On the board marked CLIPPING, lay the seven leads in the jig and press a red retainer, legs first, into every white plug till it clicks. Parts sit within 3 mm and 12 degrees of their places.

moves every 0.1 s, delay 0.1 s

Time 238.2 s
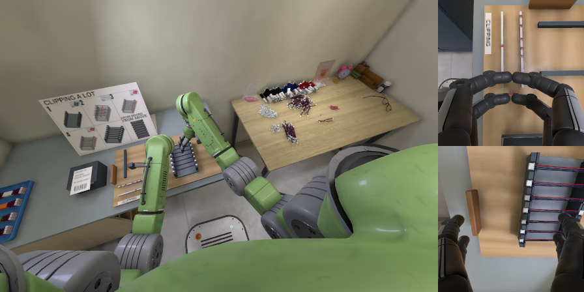C557 R474655352496600499409495460126t519422644i518579644m482578644r482421644e519613293 L422662310453587486471500596000t518508630i518494630m482492631r482509631e450617241

R548496521498502505500 L538491534499503504500i500506496m500508495r500491495
R548497520498502505500 L538493533500504505500t500499500i500501500m500503498r500497498
R549497521498502505500e521493509 L539495533500504505500e509497519
R548497521498502504500e511494506 L539497533499504505500e521489538
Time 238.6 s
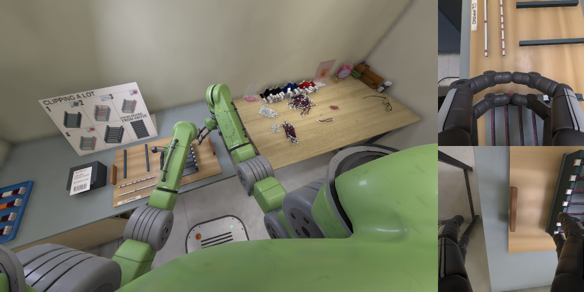C557 R494654362487599496408487463126t519422644i518579644m482578644r482421644e529613295 L439659325446583487475499597000t518507630i518494630m482492631r482509631e455613256

R547496520498502504500e519493514 L540498534498504505500i500501499
R544497518498502505500e518493515 L539499535499504505500
R538497516498502505500e516491512 L538499534500504504500
R528497512499502503500 L535501531500503503500
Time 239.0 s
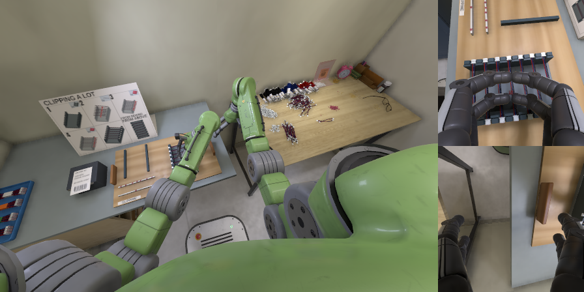C557 R514653370479598493409478466126t519422644i518579644m482578644r482421644e537610300 L455659340439578487480500598000t518507630i518494630m482492630r482509631e465608273

R518497507499501502500 L529503526501502502500
R509498503 L516509515
L504515505501501499500
L496513499
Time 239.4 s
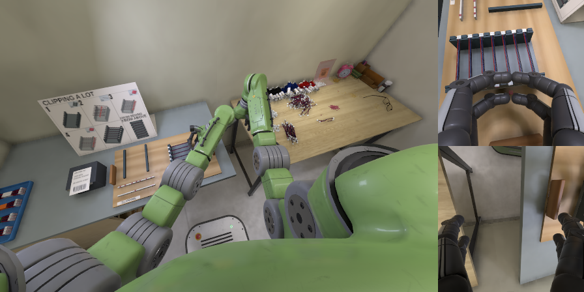C557 R520652374476597491409475467126t519422644i518579644m482578644r482421644e541607303 L465662350436576488483501598000t518507630i518494630m482492630r482509631e474606286

L494506498
L496502498
hold
hold
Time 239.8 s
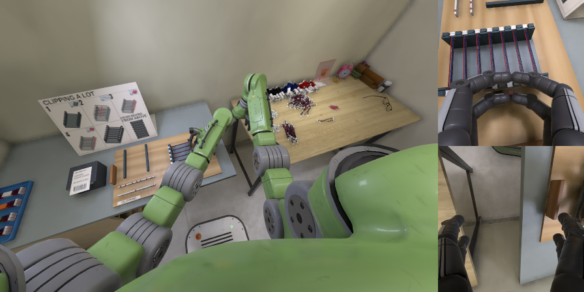C557 R521652374477597491409475467126t519422644i518579644m482578644r482421644e541607304 L464664350436576489483500599000t518507630i518494630m482492630r482509631e474608286

hold
hold
hold
R498499498
R497499497 L498499498
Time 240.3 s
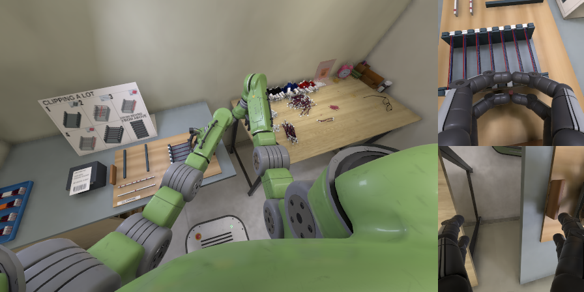C557 R520652374477597491409475467126t519422644i518579644m482578644r482421644e541607304 L464664350436576489483500599000t518507630i518494630m482492630r482509631e474608286

hold
L498499498
hold
hold
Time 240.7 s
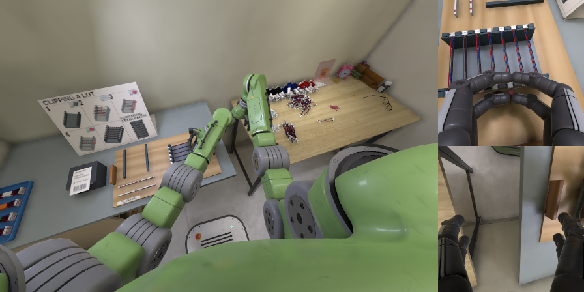C557 R520652373477597491409475467126t519422644i518579644m482578644r482421644e541608303 L464664349436576489483500599000t518507630i518494630m482492630r482509631e473608285

hold
L499500498506501502500
L498500497511502504500
L497500496509502503500
